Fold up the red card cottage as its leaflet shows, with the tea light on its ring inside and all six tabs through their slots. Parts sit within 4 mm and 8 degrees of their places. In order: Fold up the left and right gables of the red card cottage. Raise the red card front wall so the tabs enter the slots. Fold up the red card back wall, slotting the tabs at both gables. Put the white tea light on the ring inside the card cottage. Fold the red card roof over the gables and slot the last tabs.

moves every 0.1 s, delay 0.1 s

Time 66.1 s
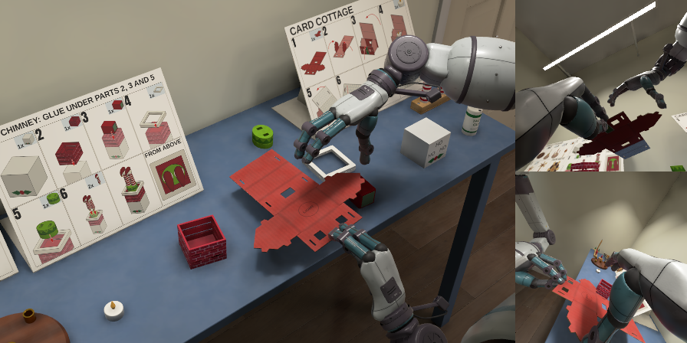C541 R537713499469590468424457452119t522472643i530648642m506648642e679681503 L539734466443500582521597515000t522452653i531437655m504435654e498747342

R502506500497500503500 L500499500506498491500
R496507496498500503500 L500499500505499493500
R490508492498500502500 L501500500504499495500e513509498
R486507490498501502500 L499500500502499497500e513510494
R485503490 Li497525488m502512493e511508493
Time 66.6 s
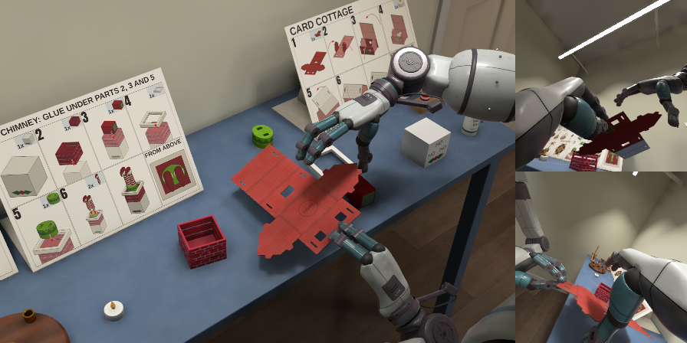C541 R535716498463586464427449455119t522472643i530648642m506648642e680687502 L539733466441500581535590526000t522452653i531437655m504435654e505751344

R487495491499500501500
R488486493 L501500500500500501500
R488483494500500500500t499495498 L500500500499501503500
R488483494501500499500t499494497 L500500500497501504500
R487487492502500498500t499494497e488488506 L500501500495501506500
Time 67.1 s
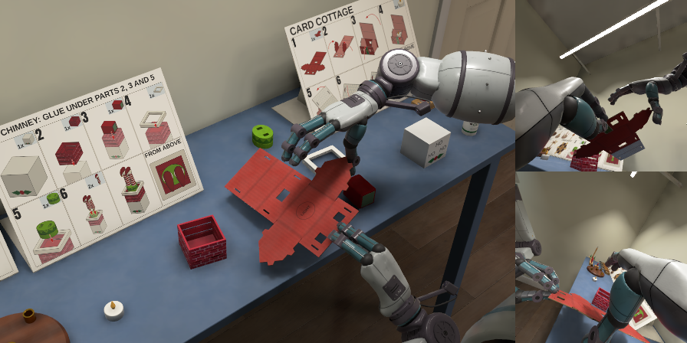C541 R528712494462585462427448456119t522471642i530648642m506648642e675687503 L539733466441500581534591525000t522452653i530436655m505436653e507753342

R485492490503500496500 L500501500494502509500
R484496489504499495500 L500501499493502510500
R483499488505499494500 L499501499493502510500
R482504487506499492500 L499501500493502510500
R481507486507499491500t502501500e472481506 L500500500493502510500
